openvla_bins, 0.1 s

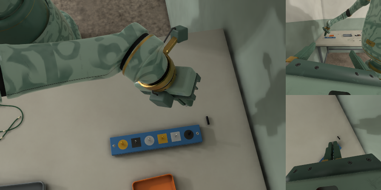R 92 10 614, 49 37 79, 82 11 -56, 4. L -190 -648 671, 20 95 -24, -95 25 21, 110. Camera 658, -2 -32 -95

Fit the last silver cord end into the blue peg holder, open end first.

124 134 124 96 113 120 1 128 128 128 128 128 128 255
